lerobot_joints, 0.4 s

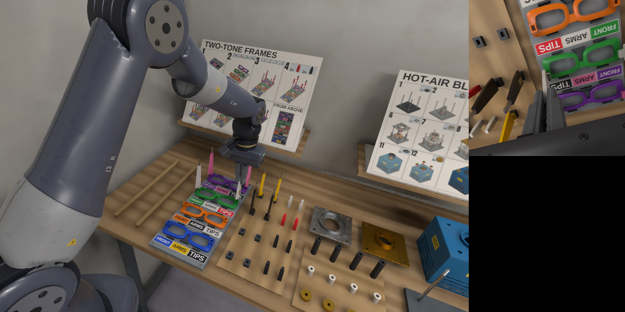R joints 48 43 77 0 59 -15, 396 -376 110, 1 0 -100, 55 83 0, 4. Torso joints 494. Camera -154 -221 568, 81 -19 -55, -18 -98 8
{"j1.pos": 48.3, "j2.pos": 43.1, "j3.pos": 77.2, "j4.pos": 0.3, "j5.pos": 59.4, "j6.pos": -14.9, "grip.pos": 4, "t1.pos": 494.1}

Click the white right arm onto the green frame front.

{"j1.pos": 48.2, "j2.pos": 43.9, "j3.pos": 77.6, "j4.pos": 0.3, "j5.pos": 58.2, "j6.pos": -14.8, "grip.pos": 0, "t1.pos": 494.0}
